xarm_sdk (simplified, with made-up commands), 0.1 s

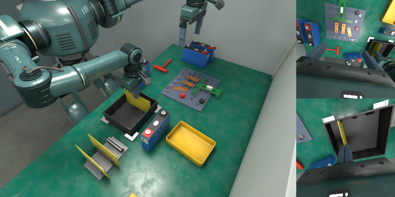R 400 30 891, 0 0 -100, 7 -100 0, 1. L 480 290 1080, 0 -1 -100, 0 -100 1, 110. Base. Camera 791 -312 1425, -47 49 -73, 76 65 -4
right.set_servo_cartesian([399.7, 30.0, 891.2, -180.0, -0.2, 4.3])
right.set_gripper_position(6)
left.set_servo_cartesian([479.5, 290.5, 1080.1, 179.6, 0.3, 0.1])
left.set_gripper_position(850)
base.move(0.0, 0.0, 0.0)

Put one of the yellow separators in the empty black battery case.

right.set_servo_cartesian([399.5, 30.0, 890.0, -180.0, -0.2, 4.3])
right.set_gripper_position(153)
left.set_servo_cartesian([479.7, 290.7, 1080.3, 179.6, 0.3, 0.1])
